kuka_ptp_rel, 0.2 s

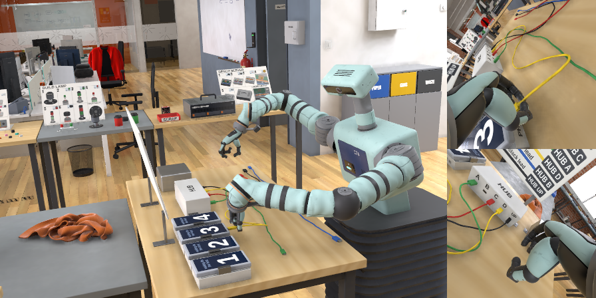R joints 92 104 -67 124 102 -74 71, 499 -328 131, 0 0 -100, 100 0 0, 15, tips 14 20 91, 14 59 92, 5 37 62. L joints 85 45 -54 66 134 -90 -30, 618 109 29, 0 0 -100, 0 100 0, 0, tips 15 -31 90, 16 -44 91, 6 -36 56. Torso joints 160. Base. Camera 1011 1408 696, -26 -93 -28, -96 28 -5

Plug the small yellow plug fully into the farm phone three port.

R: GRIP(14.9)
L: PTP_REL {A1 0.14, A2 -0.16, A3 0.00, A4 -0.30, A5 0.04, A6 -0.10, A7 -0.03}
L: SET_middle({middle_x 0.0, middle_y 0.0, middle_z -1.5})
